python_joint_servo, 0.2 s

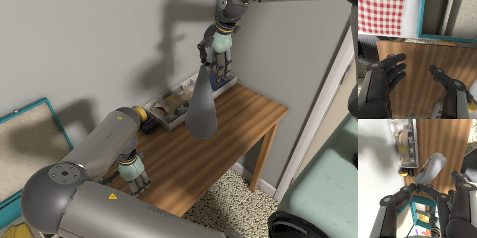R joints 145 33 -122 100 -72 24 -27, 592 -204 410, 37 0 -93, -93 0 -37, 0, tips 0 -11 144, 23 78 145, 0 6 144, -23 78 145. L joints 113 32 -123 101 -65 11 -22, 560 194 135, 8 0 -100, 100 2 8, 49, tips 0 34 145, 23 -33 147, 0 -32 147, -23 -33 147. Torso joints 704. Base. Camera 96 404 886, 53 -49 -69, -70 -71 -3
right.servo_j([2.522, 0.571, -2.129, 1.752, -1.263, 0.427, -0.463])
right.gripper.move(0.000)
right.move_thumb(0.000, -0.011, 0.144)
right.move_index(0.023, 0.078, 0.145)
right.move_middle(0.000, 0.006, 0.144)
right.move_ring(-0.023, 0.078, 0.145)
left.servo_j([1.974, 0.560, -2.150, 1.763, -1.129, 0.190, -0.384])
left.gripper.move(0.049)
left.move_thumb(0.000, 0.034, 0.145)
left.move_index(0.023, -0.033, 0.147)
left.move_middle(0.000, -0.032, 0.147)
left.move_ring(-0.023, -0.033, 0.147)
torso.move(0.704)
base.move(0.000, 0.000, 0.000)

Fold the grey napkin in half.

right.move_thumb(0.000, -0.003, 0.140)
right.move_index(0.023, 0.077, 0.145)
right.move_middle(0.000, -0.004, 0.140)
left.move_thumb(0.000, 0.035, 0.145)
left.move_middle(0.000, -0.033, 0.147)
